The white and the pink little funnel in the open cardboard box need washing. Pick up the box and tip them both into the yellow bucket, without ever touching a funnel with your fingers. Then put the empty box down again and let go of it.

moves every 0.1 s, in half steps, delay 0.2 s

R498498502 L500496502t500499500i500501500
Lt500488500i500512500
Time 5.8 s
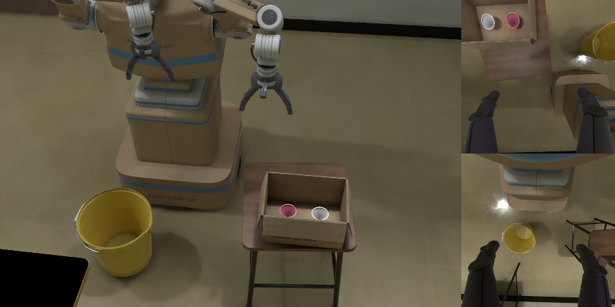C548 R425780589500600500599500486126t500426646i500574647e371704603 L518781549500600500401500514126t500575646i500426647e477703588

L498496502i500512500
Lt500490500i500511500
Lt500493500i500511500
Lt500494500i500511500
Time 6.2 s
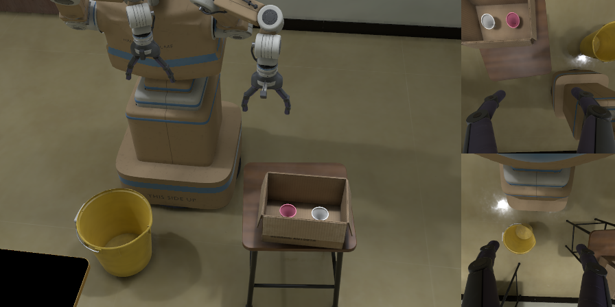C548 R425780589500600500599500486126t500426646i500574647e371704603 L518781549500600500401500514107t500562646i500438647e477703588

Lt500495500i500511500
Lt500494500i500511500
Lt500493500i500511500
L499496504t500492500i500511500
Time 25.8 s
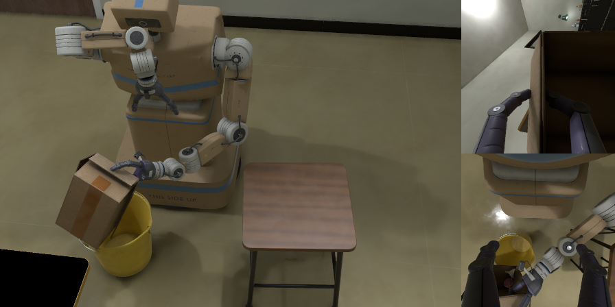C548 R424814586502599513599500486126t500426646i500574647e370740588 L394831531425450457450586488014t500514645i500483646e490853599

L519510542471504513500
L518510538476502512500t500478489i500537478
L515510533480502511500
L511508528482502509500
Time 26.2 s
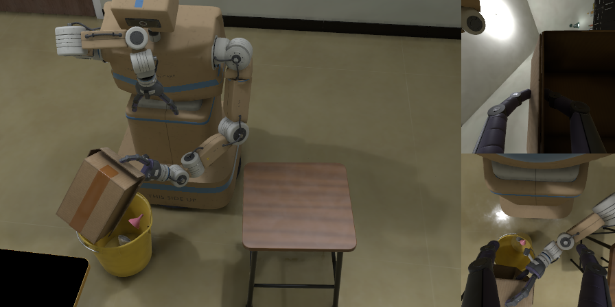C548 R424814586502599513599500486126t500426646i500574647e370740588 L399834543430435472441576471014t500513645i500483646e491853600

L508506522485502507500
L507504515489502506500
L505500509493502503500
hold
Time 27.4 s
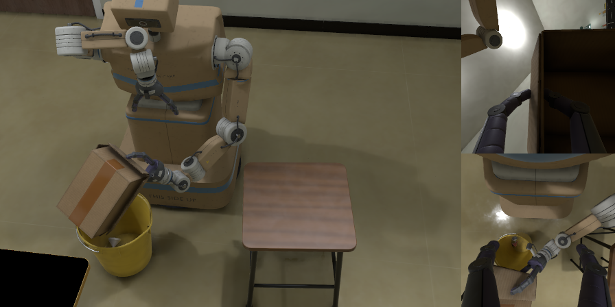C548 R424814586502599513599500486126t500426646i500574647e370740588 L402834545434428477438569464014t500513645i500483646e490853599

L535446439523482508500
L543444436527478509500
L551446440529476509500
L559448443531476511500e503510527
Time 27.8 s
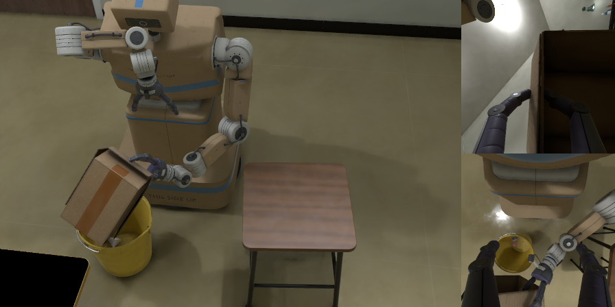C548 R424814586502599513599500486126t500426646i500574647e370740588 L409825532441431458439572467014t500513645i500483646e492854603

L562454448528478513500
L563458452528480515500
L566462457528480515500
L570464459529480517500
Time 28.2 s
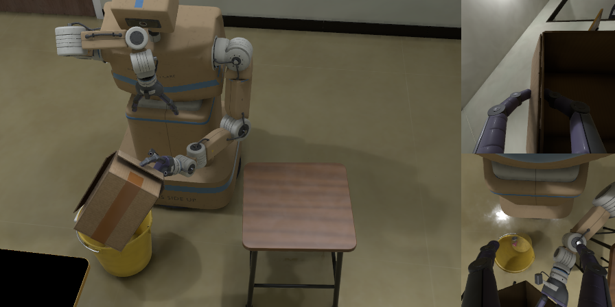C548 R424814586502599513599500486126t500426646i500574647e370741588 L420817521453437438438574473014t500513645i500483646e493856608

L574468462529480517500
L575468466529482517500
L579470467529482519500
L578474471527484519500
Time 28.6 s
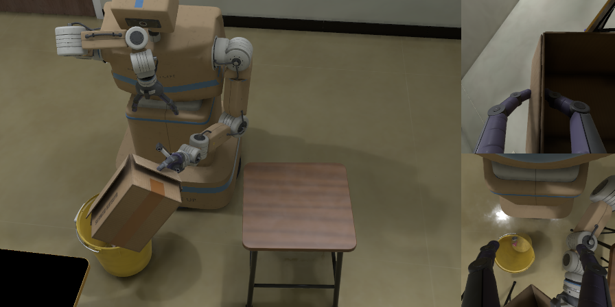C548 R424814586502599513599500486126t500426646i500574647e370741588 L438810511471450419432571480014t500513645i500483646e490857614

L578478473527484519500
L582478474529486521500t500479490i500538477
L583478476529486521500
L585482478529486521500
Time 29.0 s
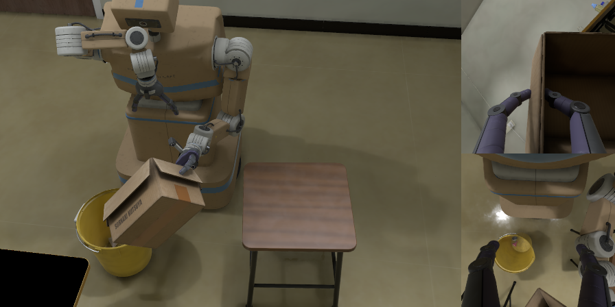C548 R424814586501599513599500486126t500426646i500574647e370741588 L455806505486465407425564487014t500514645i500483646e487857614

L585484480529488521500
L589484481529490521500
L590486483531490522500
L590490485531492522500e502482441
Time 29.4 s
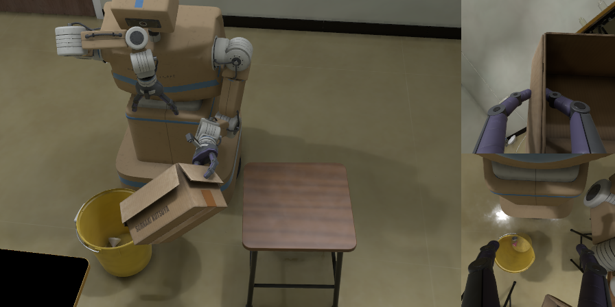C548 R424814586501599513599500486126t500426646i500574647e370741588 L474804500498485401417555493014t500514645i500483646e484855608

L592492485531492522500e512478433
L594492486531492522500e519474426
L591494487531494522500e521468426
L593496488531494522500e504460428
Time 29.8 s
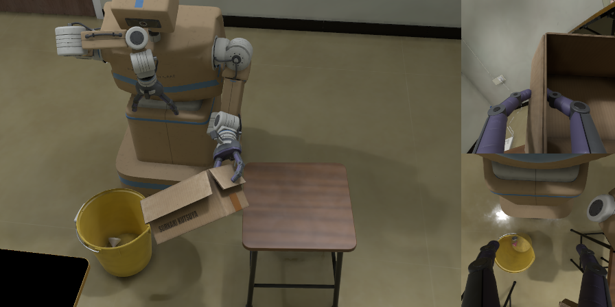C548 R424814586501599513599500486126t500426646i500574647e370740588 L493803497504507400409542499014t500514645i500483646e487851595

L595500488533496522500e493450424
L593504490533498522500
L597506490533498520500
L599506493531498520500
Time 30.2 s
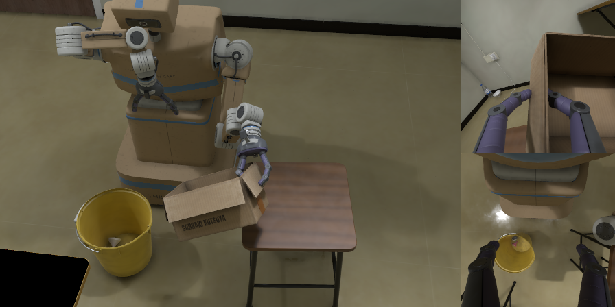C548 R424814586501599513599500486126t500426646i500574647e370741588 L513804494503530405404527505014t500514645i500483646e486841579

L602508495533498520500
L600510497533500518500
L602514497533500518500
L600518497533500518500
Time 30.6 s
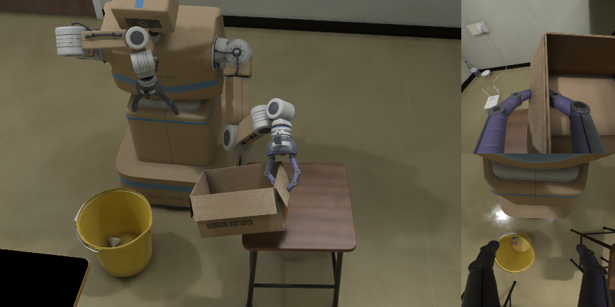C548 R424814586501599513599500486126t500426646i500574647e370740588 L534808493498552414401511509014t500514646i500484646e500828566

L602522497534502516500
L604528498532502516500
L600536499528502513500
L597542501527502511500
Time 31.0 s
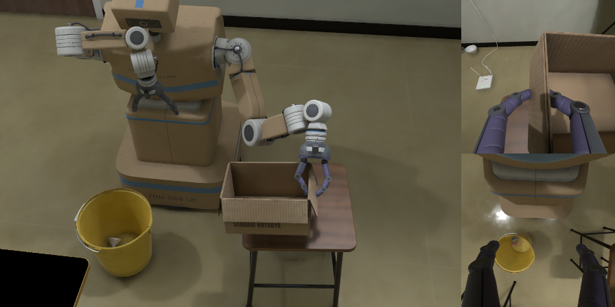C548 R424814586502599513599500486126t500426646i500574647e370740588 L553813492490568427401498512014t500515646i500484646e513818562

L583546502521502508500
L568548504515502505500
L548546504
L534542504504500499500
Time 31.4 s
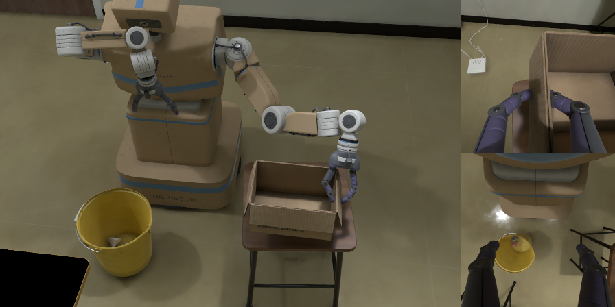C548 R424814586502599513599500486126t500426646i500574647e370741588 L573824493481579441402487513014t500515646i500484646e532802564

L520536503
L514528502
L508520503
L504512503
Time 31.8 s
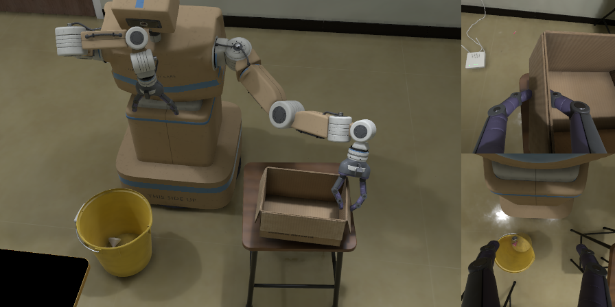C548 R424814586502599513599500486126t500426646i500574647e370741588 L579833493482580443402487513014t500515646i500484646e536801566

L499504504
L497500504
hold
hold
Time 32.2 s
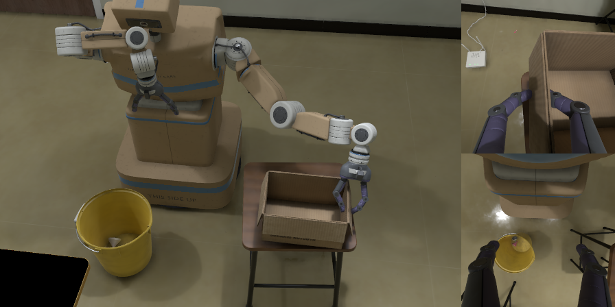C548 R424814586501599513599500486126t500426646i500574647e370740588 L579835493482580443402487513014t500515646i500484646e536802566

Lt500488495i500520491
Lt500499500i500501500
Lt500502500i500498500
Lt500503500i500496500
Lt500511499i500489500
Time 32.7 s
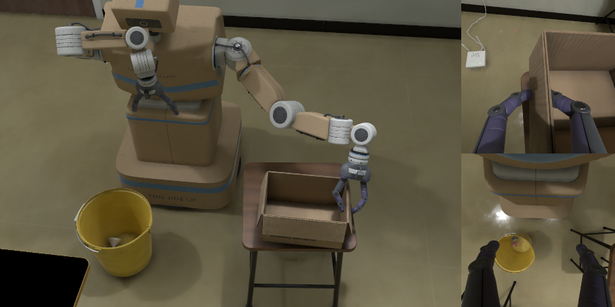C548 R424814586501599513599500486126t500426646i500574647e370741588 L579835493482580443402487513018t500517647i500483646e536802566

Lt500512499i500488500
Lt500508499i500493500
Lt500502500i500498500
Li500501500
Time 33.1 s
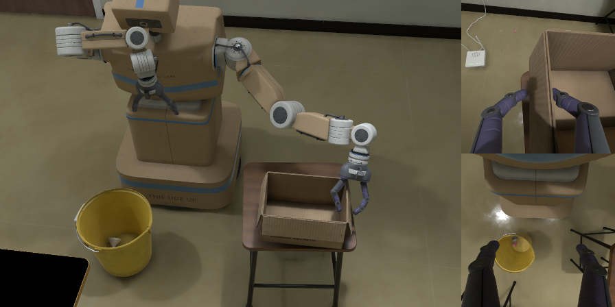C548 R424814586501599513599500486126t500426646i500574647e370741588 L579835493482580443402487513040t500529646i500472646e536802566

L498496502e500486498
Lt500499500e501470494
Le505462495
Le509458497
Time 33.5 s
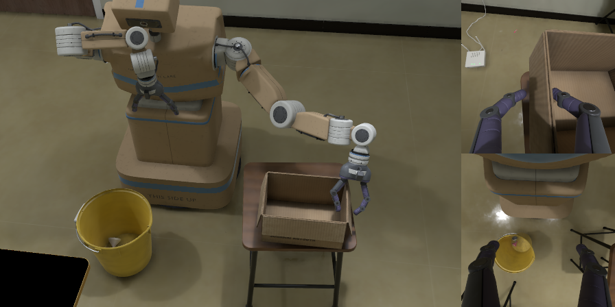C548 R424814586501599513599500486126t500426646i500574647e370740588 L579835493482580443402487513039t500528646i500473646e537799565

Le510452500
Le515448505
L497494504e521442510
L497484508e515458509
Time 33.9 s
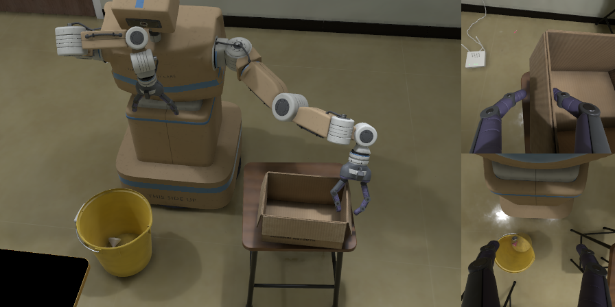C548 R424814586501599513599500486126t500426646i500574647e370740588 L579835493482580443402487513038t500528646i500473646e539790565

L498470512e506474503
L499452518e502476500
L500440522
L500428526
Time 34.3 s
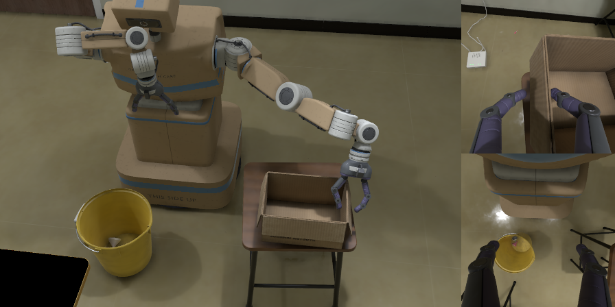C548 R424814586501599513599500486126t500426646i500574647e370740588 L580830495482580443402487513038t500528646i500473646e541783567

L499418530
L500418533
L504420537
L506428538
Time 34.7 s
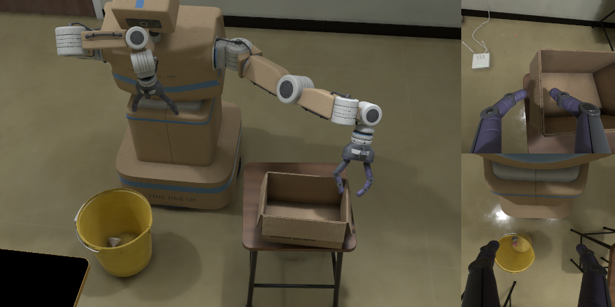C548 R424814586501599513599500486126t500426646i500574647e370741588 L580815500482580443402487513038t500528646i500473646e542774568

L506442538
L504456533
L504466525
L501478516
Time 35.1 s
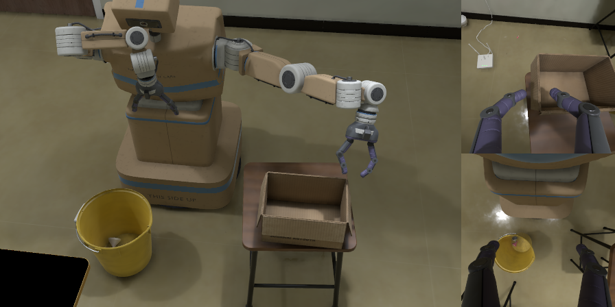C548 R424814586501599513599500486126t500426646i500574647e370741588 L582803507482580443402487513038t500528646i500473646e543766572

hold
hold
hold
hold
hold
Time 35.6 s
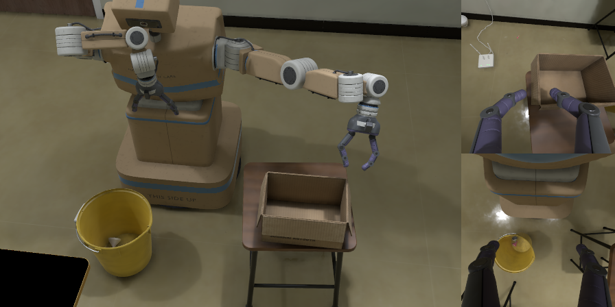C548 R424814586501599513599500486126t500426646i500574647e370741588 L583800508482580443402487513038t500528646i500473646e544765573

L493496505
hold
hold
hold
hold
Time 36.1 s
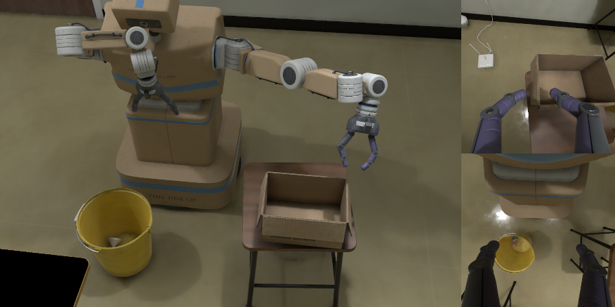C548 R424814586501599513599500486126t500426646i500574647e370741588 L582800508482580443402487513038t500528646i500473646e544765573

hold
hold
hold
hold
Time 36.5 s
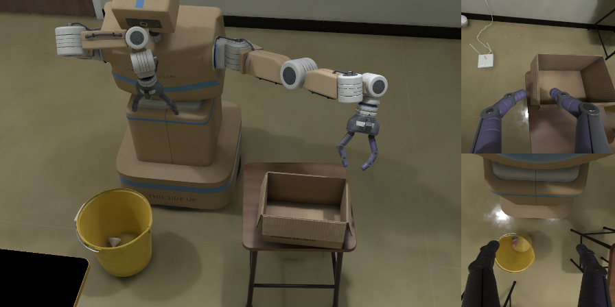C548 R424814586501599513599500486126t500426646i500574647e370741588 L582800508482580443402487513038t500528646i500473646e544765573

hold
L495496503
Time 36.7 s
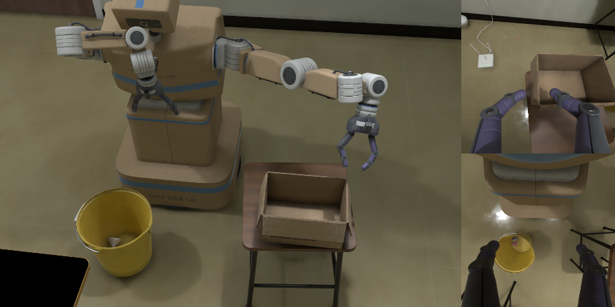C548 R424814586501599513599500486126t500426646i500574647e370741588 L582800508482580443402487513038t500528646i500473646e544765573

done
